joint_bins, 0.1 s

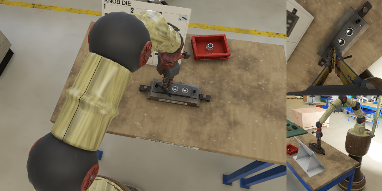R joints 19 33 25 82 1 39 -146, 628 -209 87, 0 0 -100, -81 -59 -1, 0. Torso joints 310. Base. Camera 89 -196 968, 47 8 -88, 13 -99 -2

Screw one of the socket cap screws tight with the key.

125 122 131 136 128 123 131 1 128 128 128 128
